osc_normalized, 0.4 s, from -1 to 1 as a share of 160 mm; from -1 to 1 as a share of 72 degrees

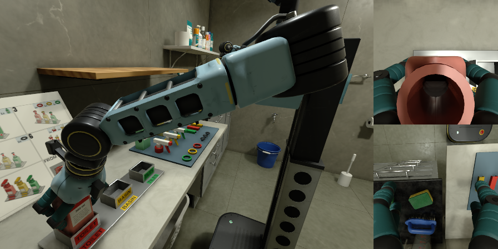R 348 -346 255, 0 0 -100, 0 100 0, 112, tips 19 -66 131, 19 66 131, -19 66 131, -19 -66 131. L 402 637 82, 48 1 -87, 3 -100 0, 49, tips 19 32 131, 19 -33 131, -19 -33 131, -19 32 131. Base. Camera 70 795 376, 39 -86 -34, -90 -43 4

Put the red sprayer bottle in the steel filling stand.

[0.000, 0.000, 0.000, 0.000, 0.000, 0.000, -1.00, 0.000, 0.000, 0.000, 0.000, 0.000, 0.000, 0.000, 0.000, 0.000, 0.000, 0.000, 0.000, 0.000, 0.000, 0.000, 0.000, 0.000, 0.000, -0.07, 0.001, 0.104, 0.013, 0.000, -0.142, 0.017, 0.000, -0.138, 0.016, 0.000, 0.135, 0.017, 0.000, 0.000, 0.000]
